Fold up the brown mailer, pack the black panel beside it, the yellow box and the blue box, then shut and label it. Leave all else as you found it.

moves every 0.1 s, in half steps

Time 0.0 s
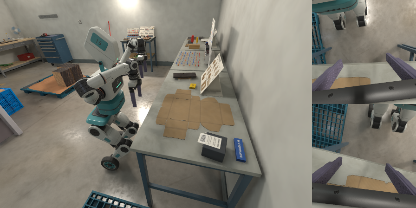C535 R456643461500600500515500599128e399588414 L462629549500600500515500599128e433577617

hold
R500494500 L500494500
R500482500e500482500 L500482500e500482500
R500466500e500464500 L500466500e500464500
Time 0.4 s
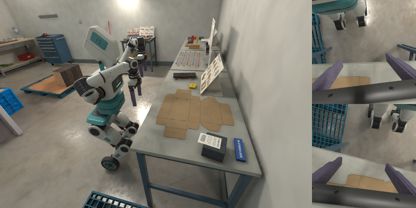C535 R456639461500600500515500599128e399586414 L462626549500600500515500599128e433575617

R500454500e500456500 L500456500e500456500
R500448500e499456502 L500448500e499456497
R500454500e499458502 L500452500e499458497
R500462500e500462500 L500462500e500462500
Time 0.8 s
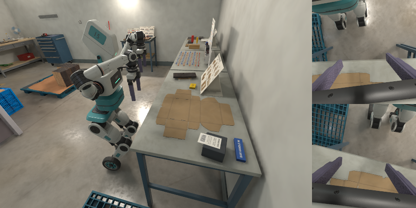C535 R456629461500600500515500599128e399576414 L462616549500600500515500599128e433565617

R500464500e500462500 L500464500e502462501
R500466500e501462498 L500466500e501462503
R500478500e502468496 L500478500e501466503
R500492500
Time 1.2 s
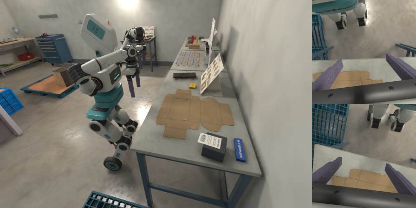C535 R456623461500600500515500599128e399568414 L462610549500600500515500599128e433557617

R500500500
hold
hold
hold
L500498500 B503500497
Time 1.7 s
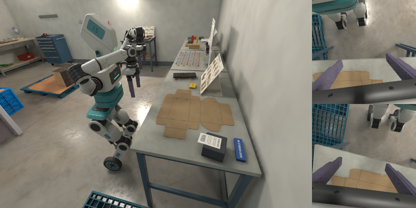C535 R456623461500600500515500599128e399568414 L462610549500600500515500599128e433557617

B513500486
B527499471
R503502497 B535499463
B531499468
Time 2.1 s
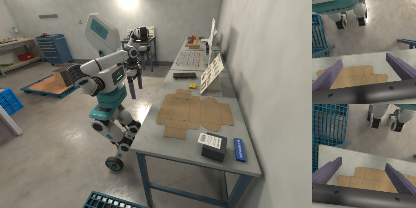C535 R461623453500600500522500597128e400568410 L473610540500600500522500597128e449557610

B517500482
B510500494
B518500497
R504502500 B532500494
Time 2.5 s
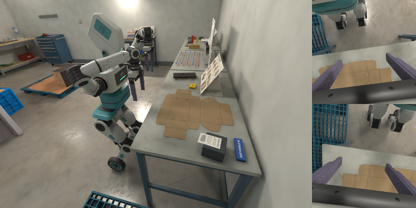C535 R464622448501600500526500597128e404568407 L480609535501600500526500597128e460557606

B538500492
B533499493
B518499496
hold
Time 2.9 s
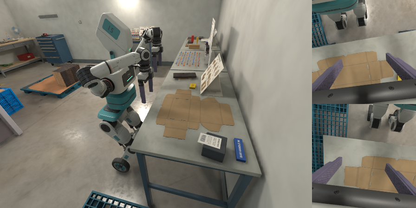C535 R478623442500600500528500596128e415568403 L495610529500600500528500596128e475557600

hold
hold
hold
hold
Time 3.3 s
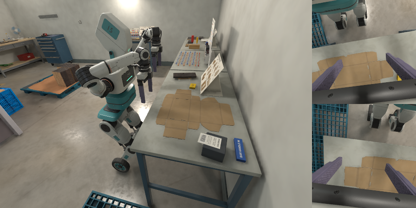C535 R477623443500600500528500596128e414568403 L494610530500600500528500596128e474557601

hold
R518508508504526502500 L505512498500486500462
R537518516507552503500 L511524494500472500500
R543520521508562506500e532488522 L515528491500468500500
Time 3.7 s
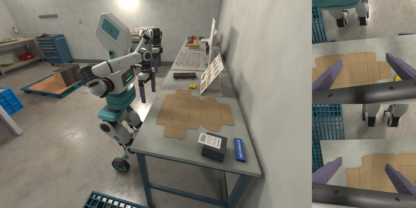C535 R481625445499600503546498589128e417567405 L495612529500600500518500598128e475557600

R541520520508562506500e529488524 L512528492498468499500e508506497
R541518520509560504500e528492521 L510526491498468499500e515512500
R544518519507560503500e528498516 L512526492498468499500
R544520519507560503500e533510505 L515528491498468499500
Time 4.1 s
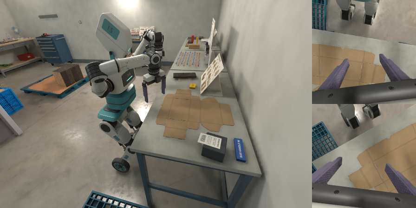C535 R490629449498599510582496557128e424565410 L498618527500600499492501600090e477558599

R544522519509562504500e531512505 L512528492500468500500
R544522519509562504500 L512530492500468500500
R544522519507560503500e525510509 L512532492498468499500
R544522519508560501500e525516502 L512532492498468499500e514512497
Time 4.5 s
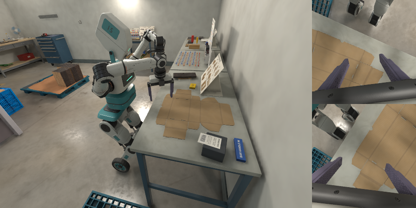C535 R500634453500599517599498513128e431568412 L501625525501600499467501595090e477558598

R547526518510560502500e524510506 L512532492498468499500e522518499
R547528518508560501500e519504511 L515536491498468499500
R547528518507562499500e516512503 L514538493498468499500
R547530516507562494500e513510501 L512540492498468499500
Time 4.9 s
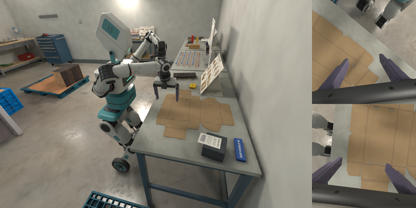C535 R511640458508597521594499466128e436570413 L504633524501600498445502583090e481561596

R548532514506560492500e510506502 L512540492500468500500
R547532516504560491500e513506506 L512542492500468500500
R548534514504562491500e518508510 L514544493498468499500e515514491
R548536514505562489500e521504516 L514546493498468499500e524522495
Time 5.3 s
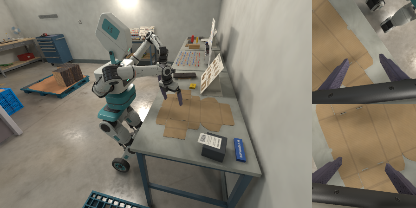C535 R521648461523596517567496426128e440572415 L507643522502600499426502567090e483562593

R549538513505560489500e526504520 L514546493499468497500e519516491
R547538512506560492500e530506526 L512548492499468497500e512508483
R545538511506562492500e535512530 L510548491498468499500
R545538511504562491500e540516533 L512546492498470499500
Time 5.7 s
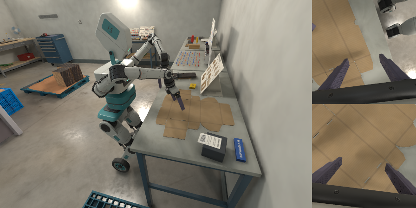C535 R532656464535593506526496404128e447573421 L509654520503600499411503546090e487565590

R545538513504562491500e543516542 L514546493500470500500
R545538511505562489500e545520548 L511542494500472500500
R542536509504556491500e541524546 L509532495499478497500
R524520506502534494500e524514530 L503518497499488497500
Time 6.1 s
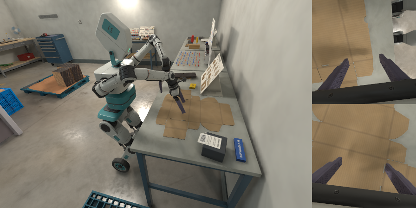C535 R542665466540591491480499402128e457578431 L512663519504600499404504526090e489566585

R508506501502512496500
hold
hold
R500530496 L462512507
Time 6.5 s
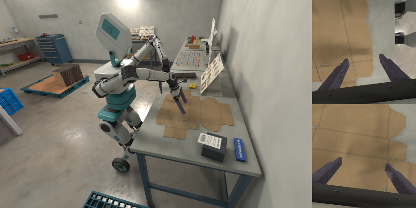C535 R543666466541591490475500403128e458579432 L512663519504600499403504525090e489566585

R500558491e515540485 L423526517
R499554493e515540485 L411530520
R499532497e509522493 L414528517
R496520500e504508500 L423524517
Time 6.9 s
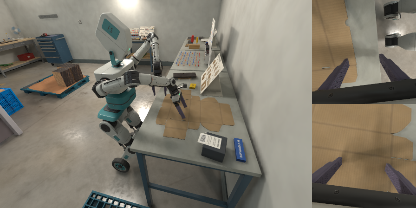C535 R543676465541591490475500403128e460585430 L494670522505600499403505525090e485562586

R492516503 L437520514
R485510504 L464512508
R473510506
R469510506
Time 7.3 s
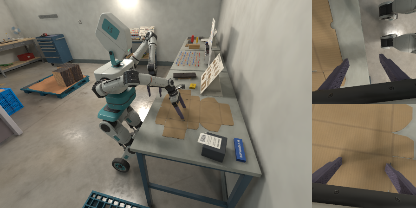C535 R540677466542590489475500403128e460584430 L485672524505600499403505525090e483560585

R468510508
R468510508
R468510508e495504487
R469510506e496510483
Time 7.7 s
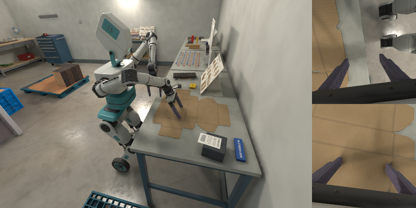C535 R534677467543590489475500403128e458582428 L485672524504600499403504525090e483560585

R469510506e496508485
R468510508e496504489
R468510508
R468510508
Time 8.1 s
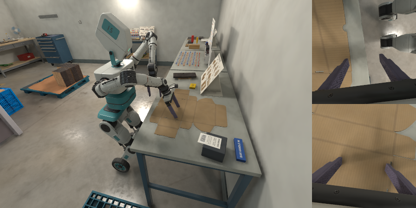C535 R529677469542590489475500403128e456582426 L485672524504600499403504525090e483560585

R468510508
R469510506
R469510506
R468510508
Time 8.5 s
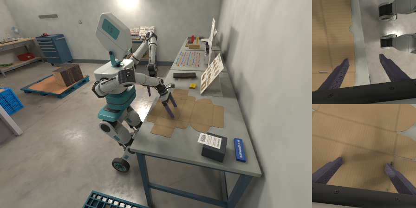C535 R523677470542590489475500403128e455581425 L485672524504600499403504525090e483560585

R468510508
R469510506
R469510506
R476514505
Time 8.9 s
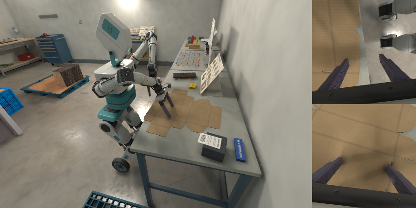C535 R517677472542590489475500403128e453579424 L485672524504600499403504525090e483560585

R483522504
R486530503
R486538503e512512507
R486540503
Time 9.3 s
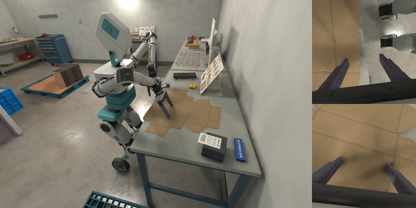C535 R516677472545589489475500403128e453579425 L485672524505600499403505525090e483560585

R486540503502500510500
L503502499
hold
hold
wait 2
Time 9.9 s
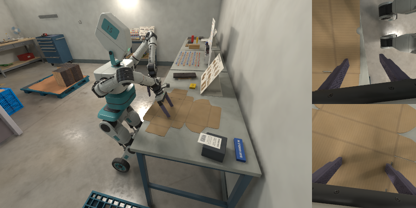C535 R516677472545589488475500403128e453578425 L485672524504600499403505525090e483560585

L505500498
hold
hold
hold
R486528503 L512502512499510502500
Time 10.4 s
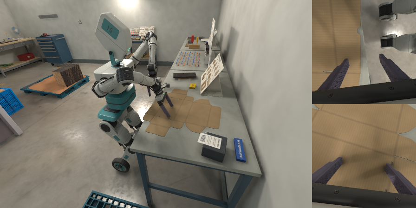C535 R516677472545589489475500403128e453578425 L485672524504600499403505525090e483560585

R486518503 L524504526499520502500
R480514506 L524504530500520500500
R473512508 L518502523501518498500
R472512510 L510500511502510501500
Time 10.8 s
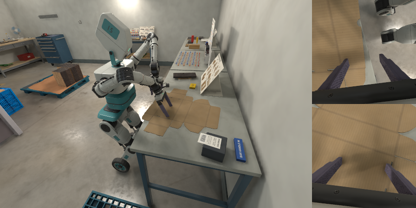C535 R514677473542590489475500403128e453578424 L490673530504600498408505539090e485563593

R474512510 L505502504
R471512511
R471512511
R471512511
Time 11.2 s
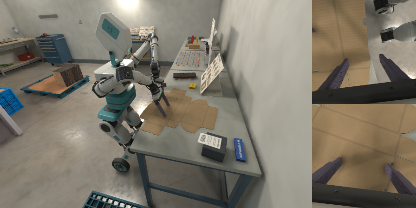C535 R509677475542590489474500403128e453577425 L490673530503600499408504540090e485564594

R472512510
R477516508e502498505
R484522506
R487532505
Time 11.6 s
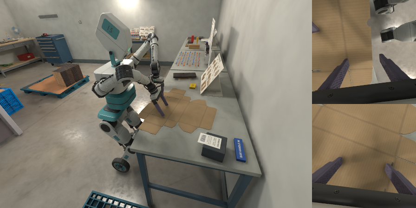C535 R506677476543589489475500403128e452576426 L490673530503600499408504540090e485564594

R487538505
R486540503
hold
hold
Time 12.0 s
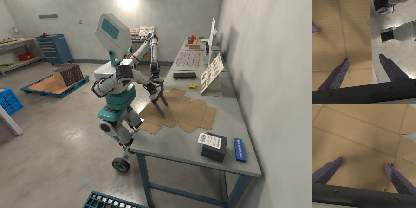C535 R506677476545589488475500403128e453576426 L490673530504600499408504540090e485564593

L503500499
L502500494498502499500
R489540500 L505502474498508495500
R493540497 L506506457497514492500e499490456
L503516464498510495500e502494460
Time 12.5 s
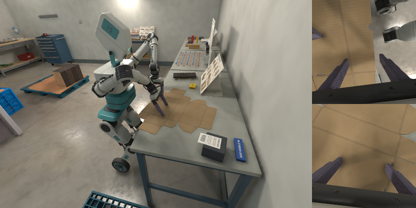C535 R506677476544589488475500403128e452576426 L490673525507600497411508545090e485563589

L503524482
L506526492
L506522496
L508514497
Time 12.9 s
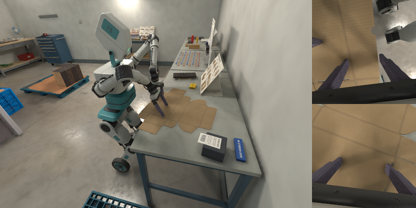C535 R506677476544589489475500403128e452576426 L491678523508600496412509546090e487564584

L510506498
L513500495
L517500492
hold
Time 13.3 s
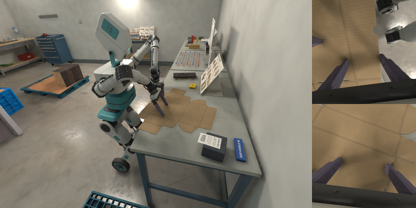C535 R506677476544589488475500403128e452576426 L492679522507600497412508546091e488565583

L514496493
L515488491
L515482491
L517476490
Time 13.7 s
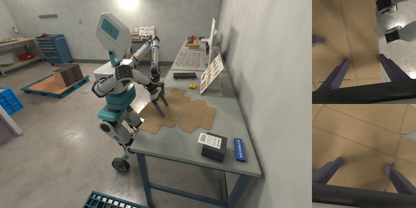C535 R506677476544589488474500403128e452576426 L492677522506600497412507546091e488565584

L518470488
L522464485
L527460483
L535456480
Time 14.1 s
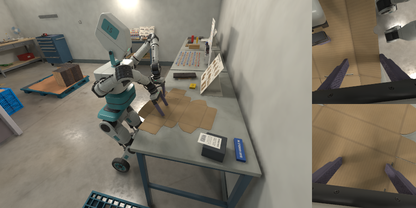C535 R506677476544589488474500403128e452576426 L494670522506600498412507546091e487564587

L541454476494500498500
L550458471489500500500
L556466467485498504500e506512520
L565480465477498508500e517526525
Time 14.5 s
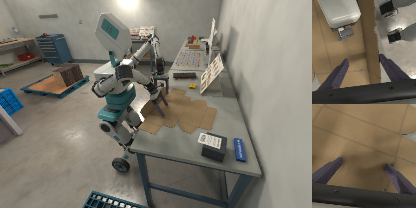C535 R506677476544589488474500403128e452576426 L502661517504600492412507546090e487565590

L571494461474500509500
L572506464477500508500
L569516467482498505500
L555522474488498502500
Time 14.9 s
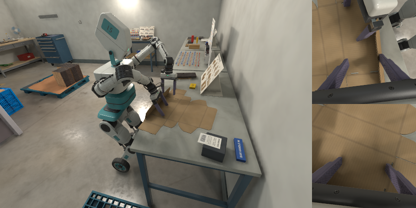C535 R506677476544589488474500403128e453576426 L516661510496597477411507544090e494575593

L539524480
L533522484
L530520487
L524510491
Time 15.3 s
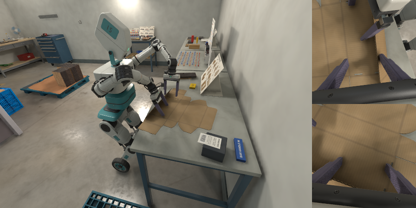C535 R506677476542590488473500404126e453576426 L519662508493597477411504544092e496578591

L518496493495500491500
R489540500 L515472496
L512448503497498492500e478472516
L513442530502490496500e473468523
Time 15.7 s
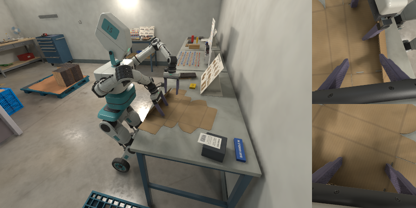C535 R506677476542590488473500404127e452576426 L520656509496597476410507544090e494575592

L520452559510480502500e480486535
L536468583515472506500e491502540
L546486594517468507500
L544494589517470507500
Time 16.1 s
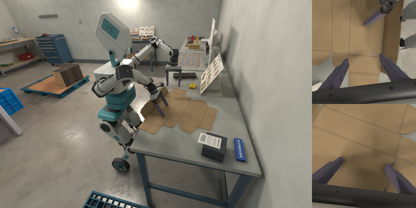C535 R506677476544589488473500404127e453576426 L527649526496599484403501526090e491574601

L536494572515474506500e500514520
L521498542510484502500e504514511
hold
L503502499502500501500
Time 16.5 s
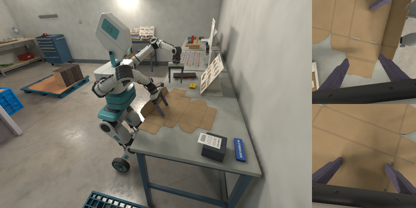C535 R506677476544589488473500404127e453576426 L531647536496599490401497513090e491576604

hold
hold
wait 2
L503504497
L503506497
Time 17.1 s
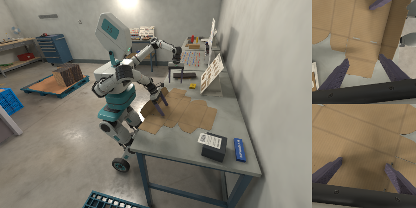C535 R506677476544589488473500404127e453576426 L531647536495599490401497513090e491576604

hold
hold
hold
R493540501 L504502500 B499500499
R497540503 L508502501 B498500497
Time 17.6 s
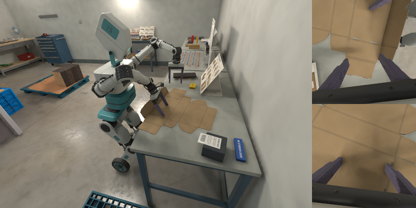C535 R506677476544589488473500404127e452576426 L531648536495599490401497513090e491576604

R501540503503494508500 L511502505 B496500493
R506540502 L515504506500498500500 B494500489
R510540502501494507500 L517502505502496501500 B492500486
R511540500501494507500 L518502508502496501500 B490500483
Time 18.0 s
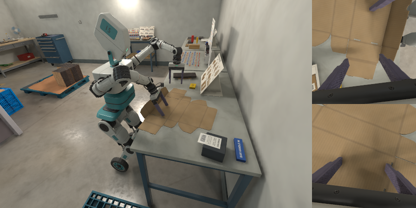C535 R506677476544589488473500404127e449577427 L532648534495599491401496515090e492577601

R514540497503494508500 L519502512500496500500 B489500480
R515540500503494508500 L521500516500494500500 B489500479
R522540505501496507500 L522502520500492500500 B489500479
R503504497500500500500 L503502497500500500500 B500500500
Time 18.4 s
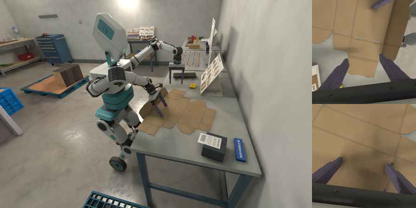C535 R504677474543589488473500404128e442578427 L533648534495599490401497514090e492578600

hold
R506504501
hold
L501502503
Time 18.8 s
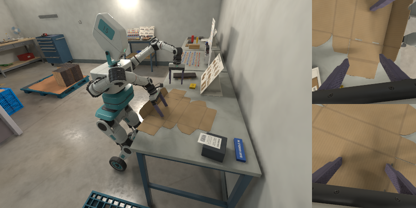C535 R505677474544589488473500404128e442578427 L532648532495599491401497517090e492578599

hold
L501502498
hold
hold
L500502500
R500500500 L500500500
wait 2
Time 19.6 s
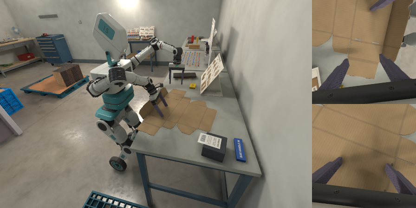C535 R504677474544589488473500404128e442578427 L532647532495599491401496517090e492578599

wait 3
L500502500
L500506500498504499500
L498514499495510496500
L497520497492516494500e505524524
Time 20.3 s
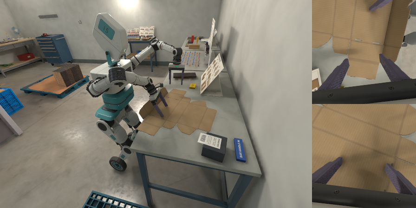C535 R505677474544589488473500404128e442578427 L532649532496599489402498520090e492579601

L499524493491524492500e506534531
L505526489485530485500e504538537
L514522482481536474500e500544546
L530510472477540462500e497548547
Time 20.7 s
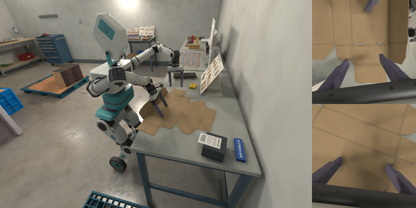C535 R505677474544589488473500404128e442578427 L533654529505598478410514541090e493587609

L544492458475542452500e493544545
L553468449473544442500e493546541
L558442442473546432500e490540539
L555418439474546423500e489540536
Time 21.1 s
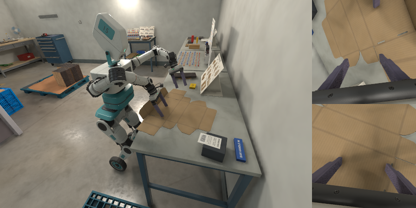C535 R505677474544589488473500404128e442578427 L544647518534582454444557560090e491597618

L542392438476546415500e487540536
L525372443477546407500e483536534
L503358453482546401500
L480358465491546396500
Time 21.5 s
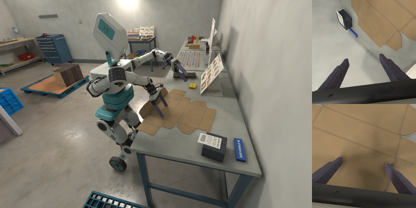C535 R505677474544589488473500404128e442578427 L550620506555539426519581556090e488604625

L459372478499542391500
L448398490507538388500
L444434498516534387500
L448474504524528390500
